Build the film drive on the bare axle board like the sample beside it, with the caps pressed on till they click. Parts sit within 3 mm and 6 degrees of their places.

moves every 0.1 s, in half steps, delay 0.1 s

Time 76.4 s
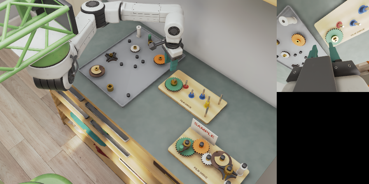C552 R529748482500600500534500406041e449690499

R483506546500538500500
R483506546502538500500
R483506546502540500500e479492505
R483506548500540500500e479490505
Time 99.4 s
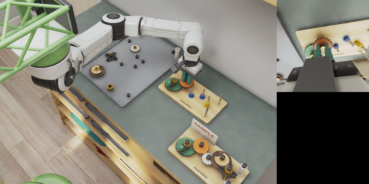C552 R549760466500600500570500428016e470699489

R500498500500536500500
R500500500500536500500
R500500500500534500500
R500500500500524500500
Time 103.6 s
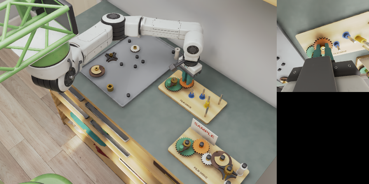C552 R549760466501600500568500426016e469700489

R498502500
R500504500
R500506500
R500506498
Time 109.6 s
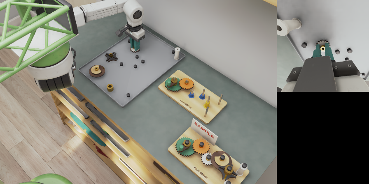C552 R489769530500600500570500429017e414702498

hold
R500492498
R503478496
R512460486500496500500
R527444467500490500500e511470510
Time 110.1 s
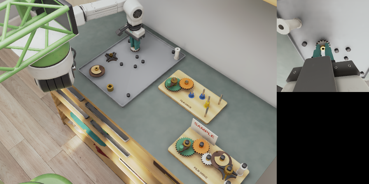C552 R490765529500600500571500430017e414700498

R544440446500484500500
R559452427500478500500
R568468417500476500500
R570480415500476500500e556500504
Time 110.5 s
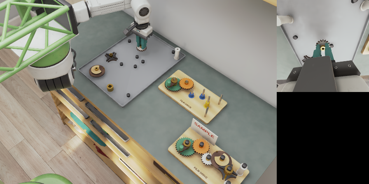C552 R502755515500600500580500440017e421696500

R570486415498474500500e560498502
R571488413498474500500e569502499
R571488413500474500500e573506496
R571488413500474500500e578504493
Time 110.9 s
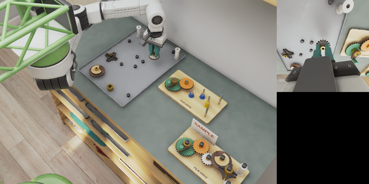C552 R517752497500600500590500456017e434697500

R572488415500474500500e576500490
R571488413500476500500e583500485
R571488413500476500500e583500481
R571488413500474498500e582500477
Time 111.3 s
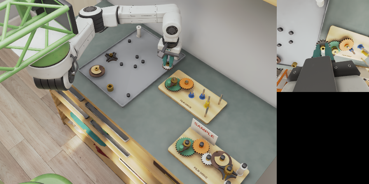C552 R532750479499600500596501473017e452697497

R570488415500474498500e585500471
R570488415500474500500e588500466
R568496417500476500500e584500461
R565506422500478500500e577504458
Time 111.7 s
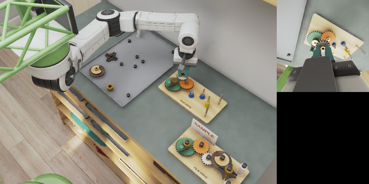C552 R546748461499600500600501491017e470697490

R551516440500482498500e555510465
R529526466500490498500e529516478
R510522485e509512491
R503512494498498500500
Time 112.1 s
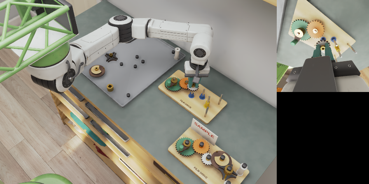C552 R553752453500600500600500500017e478699485

hold
R500498500500500500500
hold
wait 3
R500502500500502500500
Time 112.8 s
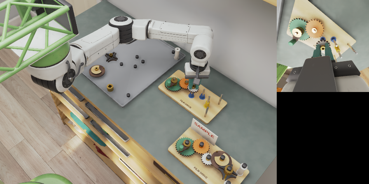C552 R554753453500600500600500500017e478699485

R500506502500504500500
R498510502500506500500
R498512500500506500500
R498512500
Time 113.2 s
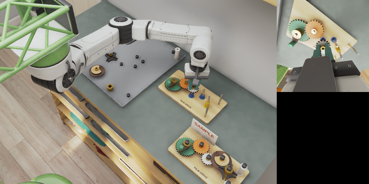C552 R553754453500600500600500497017e477700485

R500512500
R500510500
R500512500
R500512500
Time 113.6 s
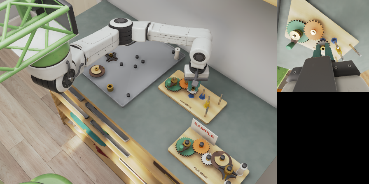C552 R554757453500600500600500496017e477701484

R498512500
R498510500
R500508500
hold
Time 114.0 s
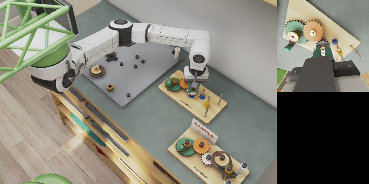C552 R554759453500600500600500496017e477703484

R500502500
R498504500
hold
R500504500
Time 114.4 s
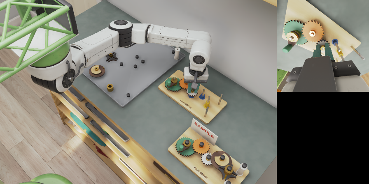C552 R554760453500600500600500496017e477703484

R500504500
R500504500
R498506500
R498510500
